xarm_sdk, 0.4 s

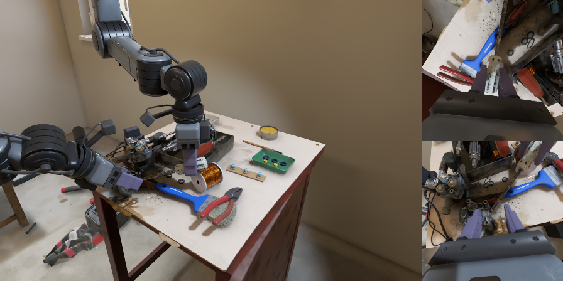R 304 56 57, 5 72 -70, 100 -8 -2, 50. L 414 158 82, 2 2 -100, -60 80 0, 28. Base. Camera 768 -255 440, -51 72 -47, 81 59 1
right.set_servo_cartesian([303.7, 55.7, 57.2, -178.7, -45.8, 84.4])
right.set_gripper_position(456)
left.set_servo_cartesian([413.9, 157.8, 82.4, 179.9, 1.4, -143.3])
left.set_gripper_position(252)
base.move(0.0, 0.0, 0.0)

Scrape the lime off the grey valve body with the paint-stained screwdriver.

right.set_servo_cartesian([303.1, 54.6, 50.8, -179.8, -45.0, 84.9])
right.set_gripper_position(452)
left.set_servo_cartesian([404.3, 167.2, 82.2, 179.9, 0.9, -143.3])
left.set_gripper_position(0)
base.move(0.0, -0.1, 0.0)
